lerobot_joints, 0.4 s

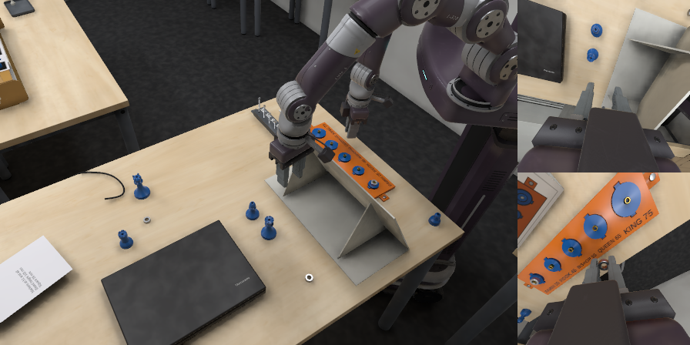R joints -43 38 57 78 -6 8 36, 301 28 66, 0 -2 -100, 22 -98 2, 19. L joints 27 46 11 84 1 40 -70, 474 396 231, -1 -1 -100, -68 -73 2, 36. Torso joints 792. Base. Camera 456 1026 942, 10 -66 -75, -99 -15 0
{"right_j1.pos": -42.6, "right_j2.pos": 37.7, "right_j3.pos": 56.7, "right_j4.pos": 77.7, "right_j5.pos": -5.9, "right_j6.pos": 8.2, "right_j7.pos": 35.9, "right_grip.pos": 20, "left_j1.pos": 26.8, "left_j2.pos": 45.7, "left_j3.pos": 11.4, "left_j4.pos": 83.6, "left_j5.pos": 0.6, "left_j6.pos": 40.0, "left_j7.pos": -70.4, "left_grip.pos": 38, "t1.pos": 791.9, "forward.pos": 0.0, "left.pos": 0.0, "turn_left.pos": 0.0}

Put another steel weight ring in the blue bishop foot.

{"right_j1.pos": -55.9, "right_j2.pos": 45.3, "right_j3.pos": 49.3, "right_j4.pos": 69.0, "right_j5.pos": -1.4, "right_j6.pos": 16.6, "right_j7.pos": 41.0, "right_grip.pos": 0, "left_j1.pos": 35.2, "left_j2.pos": 56.3, "left_j3.pos": 13.4, "left_j4.pos": 76.9, "left_j5.pos": -0.4, "left_j6.pos": 33.7, "left_j7.pos": -78.8, "left_grip.pos": 38, "t1.pos": 791.9, "forward.pos": 0.0, "left.pos": 0.0, "turn_left.pos": 0.0}
